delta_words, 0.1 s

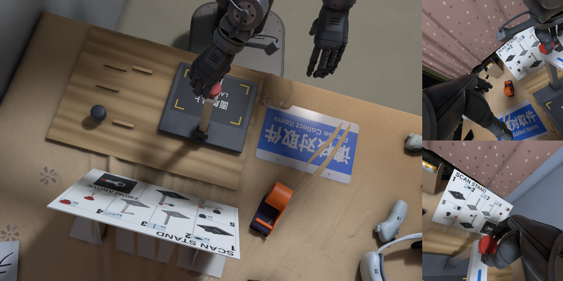R 76 828 386, 1 100 0, -65 1 -76, 30, tips 12 16 104, 17 60 105, 3 58 105, -11 53 102, -23 54 92. L 287 766 448, 0 100 0, 8 0 100, 81, tips 13 10 103, 18 -89 104, 3 -90 105, -11 -90 102, -24 -88 86. Base. Camera 1164, 9 95 30, 100 -9 0

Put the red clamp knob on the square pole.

R right 1 down 1 away 1 tipaway 1 cw 30 tipleft 1 close 15t503523494i499486496m501491497r500500500l500500500 L right 1 near 1 tipaway 0 B500500500
